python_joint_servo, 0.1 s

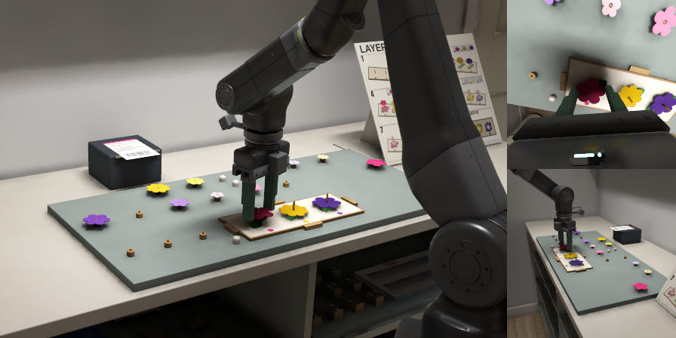R joints 28 37 90 0 53 -8, 451 -281 50, 0 0 -100, -35 -94 0, 54. Torso joints 377. Base. Camera 119 992 597, 25 -91 -34, -96 -28 5
arm.servo_j([0.487, 0.646, 1.571, 0.001, 0.926, -0.131])
arm.gripper.move(0.054)
torso.move(0.377)
base.move(0.000, 0.000, 0.000)

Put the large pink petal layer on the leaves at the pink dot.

arm.servo_j([0.487, 0.661, 1.579, 0.001, 0.903, -0.131])
arm.gripper.move(0.051)
